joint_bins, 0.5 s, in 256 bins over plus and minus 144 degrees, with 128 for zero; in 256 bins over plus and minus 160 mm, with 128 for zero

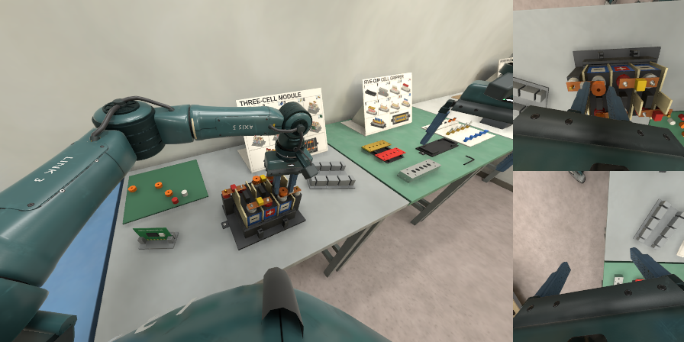R joints 121 63 -101 89 -76 107 -108, 451 -387 297, -1 -1 -100, 71 70 -1, 110. L joints 94 7 -94 81 -86 87 -92, 460 -36 133, 0 0 -100, -25 97 0, 31. Torso joints 412. Base. Camera 113 8 498, 75 8 -66, 10 -99 0

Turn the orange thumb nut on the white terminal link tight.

128 128 128 128 128 128 128 255 129 128 126 128 129 127 183 73 130 128 128 128
